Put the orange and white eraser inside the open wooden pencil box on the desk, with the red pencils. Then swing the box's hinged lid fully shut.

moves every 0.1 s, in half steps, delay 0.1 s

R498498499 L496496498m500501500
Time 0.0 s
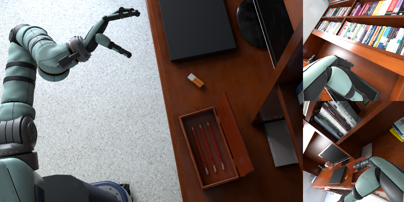C570 R483714232467509594589537528081t513490603i518589604m503590605e462771162 L469686354598509482480530407081t513510603i518411604m503410605e379733381

L500506500501500503500t500494501i500506501m500506500
L504520504503502508500t500489501i500511501m500512500
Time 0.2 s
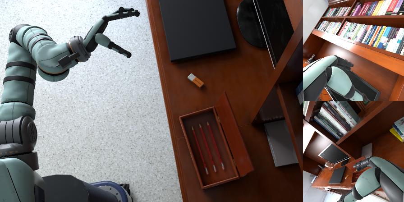C570 R483714232467509594589537528081t513490603i518589604m503590605e462771162 L470687354598510482480530407081t513509604i518413605m503412605e379734381

L512542513504504515500t500488501i500512501m500512500
L520566519506504523500t500488500i500511500m500512500
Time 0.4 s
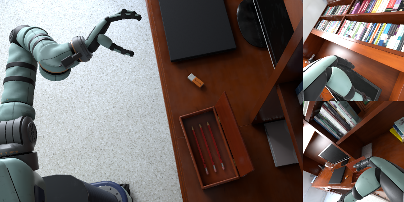C570 R483714232467509594589537528081t513490603i518589604m503590605e462771162 L471692355597516480476530407067t513500605i518422606m503421605e378736381

L526584524508504529500t500489500i500511500m500511500
L528592525509506531500t500495500i500503500m500502500
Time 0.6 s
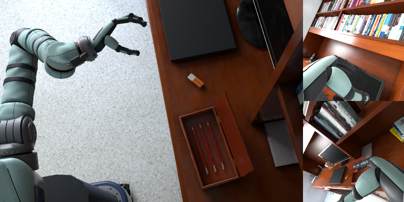C570 R483714232467509594589537528081t513490603i518589604m503590605e462771162 L474701358594526480472530409053t513494605i518428606m504428605e377740380

L528594525509506531500t501481498i500511499m500507499
R497496496 L528594525509506531500t500497500i500502500m500503500
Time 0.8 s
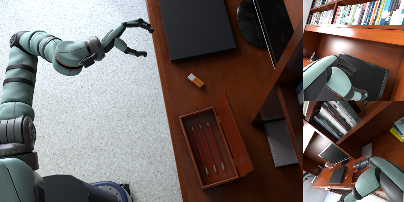C570 R483714232467509594589537528081t513490603i518589604m503590605e462771162 L477713361590538478466529410046t513489605i518431606m504429605e375743380

L528592525509506531500t500488498i500509499m500507499e489494499
L528592525508506533500t499506500i500498500m500500501
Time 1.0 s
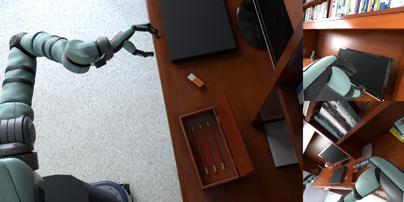C570 R483714232467509594589537528081t513490603i518589604m503590605e462771162 L481724364584549478461528412037t513484604i518435605m504433605e374743380

L528594525508506533500m500499500
L529594526509506531500
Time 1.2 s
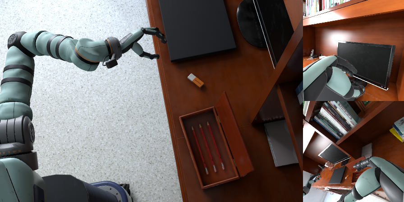C570 R483714232467509594589537528081t513490603i518589604m503590605e461771162 L484735367577560477455525414040t512486604i518434605m504433605e374741380

L530592524509506531500i500498500
L530592524508506533500
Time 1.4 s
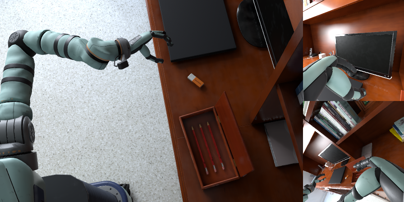C570 R483714232467509594589537528081t513490603i518589604m503590605e461771162 L487746370568569478450522416043t512489604i518433605m504432605e376739380

L529594526508506533500
L529592526509506531500
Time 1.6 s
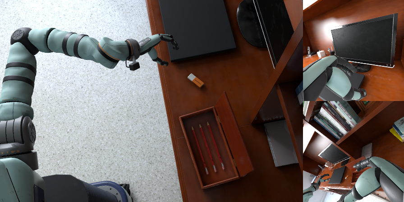C570 R483714232467509594589537528081t513490603i518589604m503590605e461771162 L491758373558578478446518418044t512489604i518433605m504432605e380737381

L530592524509506531500
L530594524509506531500
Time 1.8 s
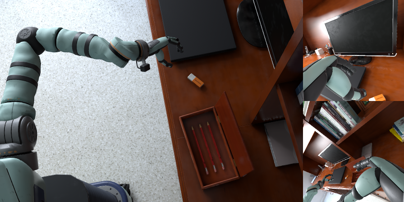C570 R483714232467509594589537528081t513490603i518589604m503590605e461771162 L494769376548585480442514420044t512489604i518433605m504432605e385739381

L530592520508506529500
L529588513508504524500
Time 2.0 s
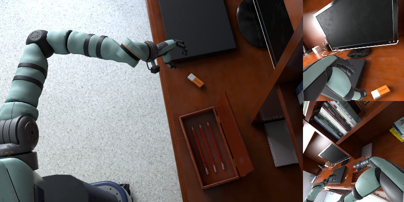C570 R483714232467509594589537528081t513490603i518589604m503590605e461771162 L497780379538591481439509422044t512489604i518433605m504432605e391744379

L524570505507502517500
L516546499504502511500
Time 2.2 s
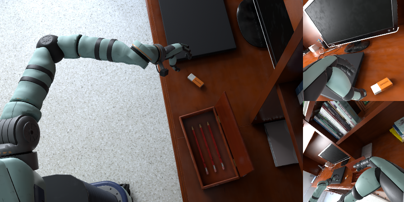C570 R483714232467509594589537528081t513490603i518589604m503590605e461771162 L500789380531594483437507423044t512489604i518433605m504432605e396749378

L508524497
L501506498502500501500
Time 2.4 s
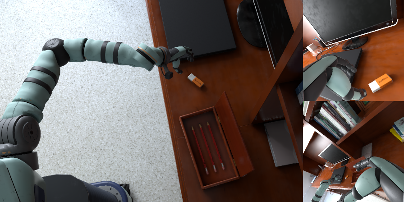C570 R483714232467509594589537528081t513490603i518589604m503590605e461771162 L501792380528594483436506423044t512489604i518433605m504432605e398751377

L499498497
L499496497500500500500
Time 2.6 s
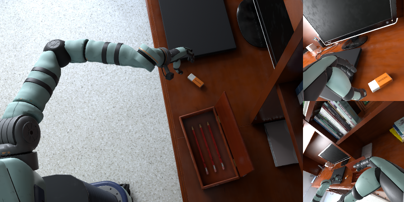C570 R483714232467509594589537528081t513490603i518589604m503590605e461771162 L501793380528595484436506423044t512489604i518433605m504432605e398751376

hold
hold
hold
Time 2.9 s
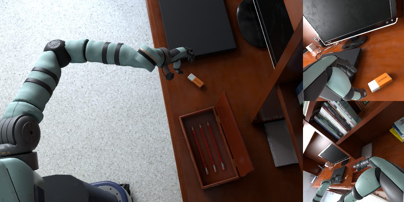C570 R483714232467509594589537528081t513490603i518589604m503590605e461771162 L501793380528595484436506423044t512489604i518433605m504432605e398751376

hold
L496492498
hold
L496494498
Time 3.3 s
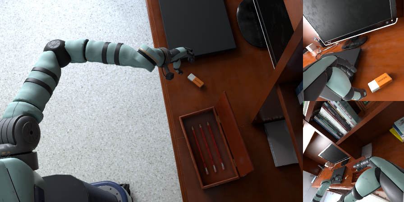C570 R483714232467509594589537528081t513490603i518589604m503590605e461771162 L501792380528595484436506423044t512489604i518433605m504432605e398751377

hold
hold
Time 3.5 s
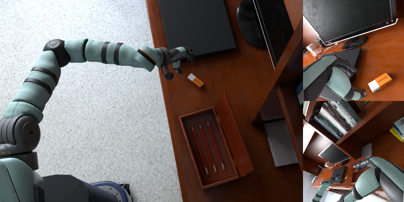C570 R483714232467509594589537528081t513490603i518589604m503590605e461771162 L501792380528595484436506423044t512489604i518433605m504432605e398751377

L505504489500502500500t501498500i500502500m500501500
L514512480i500501500m500500501
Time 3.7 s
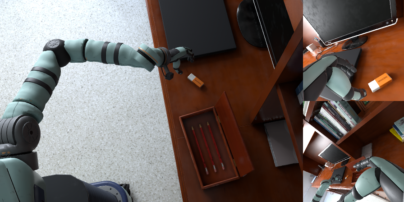C570 R483714232467509594589537528081t513490603i518589604m503590605e461771162 L501793379528595483436506423044t512489604i518433605m504432605e399752376

L525526472500504500500t501494500i500503500m500502500
L531536466500506500500t500498500m500502500
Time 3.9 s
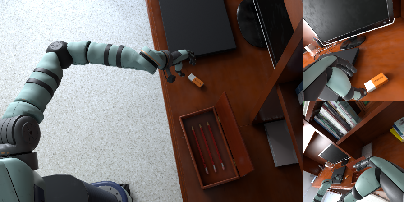C570 R483714232467509594589537528081t513490603i518589604m503590605e461771162 L504796376528595483435505424041t513487604i518434605m504433605e402754375

L527540469501506498500t500499500m500501500
L520538479501504498500t500495500i500504500m500502500
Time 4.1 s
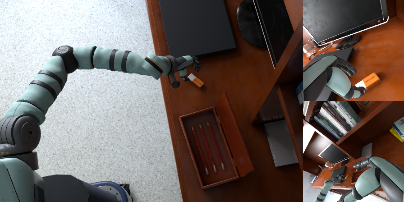C570 R483714232467509594589537528081t513490603i518589604m503590605e461771162 L507801373527595483433506426038t513485604i518435605m504434605e405758372

L511526488t500496500i500505500m500505500
L504514493i500505500m500505500
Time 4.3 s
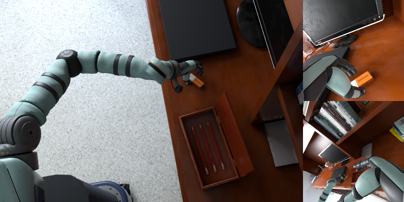C570 R483714232467509594589537528081t513490603i518589604m503590605e461771162 L509804371527595482433506426033t513482604i518438605m504436605e406761371

Lt500498500m500505500
Lt500498500m500501500
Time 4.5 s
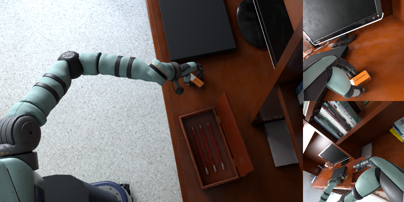C570 R483714232467509594589537528081t513490603i518589604m503590605e461771162 L509805371528595483433506426029t513482604i518441605m504438605e406761370

Lt500493499i500504499m500502499
Lt500490498i500506499m500503499
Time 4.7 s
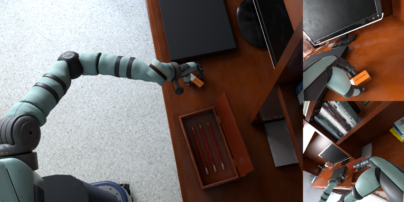C570 R483714232467509594589537528081t513490603i518589604m503590605e461771162 L509805371528595483433506426026t513479604i518442605m504439605e406761370

Lt500491498i500506499m500504499
Lt500493499i500505499m500504500
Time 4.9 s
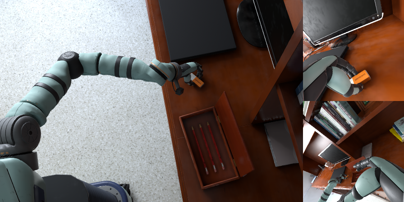C570 R483714232467509594589537528081t513490603i518589604m503590605e461771162 L509805371528595483433506426020t513475603i518444605m504441604e406761370

Lt501494499i500506499
Lt501497499i500505499
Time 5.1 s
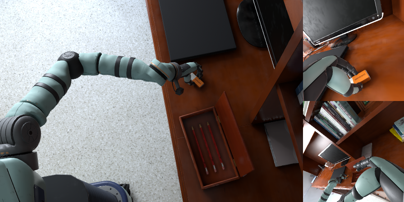C570 R483714232467509594589537528081t513490603i518589604m503590605e461771162 L509805371528595483433506426019t513475604i518444605m504442604e406761370

Lt501496499
Lt501494499i499506499
Lt501493498i499506498
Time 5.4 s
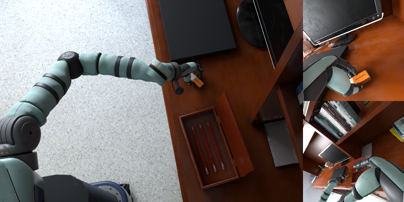C570 R483714232467509594589537528081t513490603i518589604m503590605e461771162 L509805371528595483433506426019t513475604i518445605m504442604e406761370

hold
L498494499t501492498i500507498m500503500
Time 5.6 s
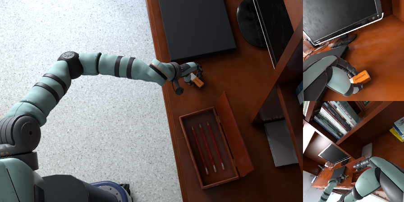C570 R483714232467509594589537528081t513490603i518589604m503590605e461771162 L509805371528595483433506426019t513475603i518445605m504442605e406761370

L499486497
L499468493t501494499i500506499m500502500
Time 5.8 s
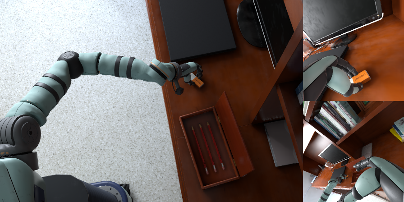C570 R483714232467509594589537528081t513490603i518589604m503590605e461771162 L509804371527595482433506426018t513475604i518445605m504443605e406761371

L498452486t501495499i500505499m500501500
L497442470500498500500
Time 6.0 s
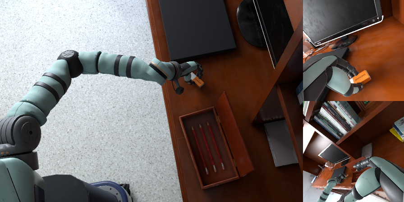C570 R483714232467509594589537528081t513490603i518589604m503590605e461771162 L509799370528594482433506426019t513476604i518445605m504443605e406759371

L496440451498494499500
L497444431498492499500
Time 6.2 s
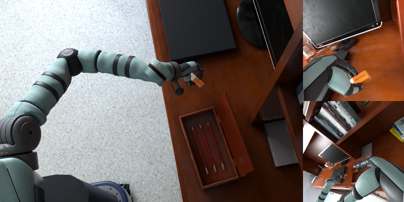C570 R483714232467509594589537528081t513490603i518589604m503590605e461771162 L509793365528594483434506425019t513476604i518445605m504443605e407758372

L499454419499490497500t502493498
L499466410497486496500t502492498i499506498
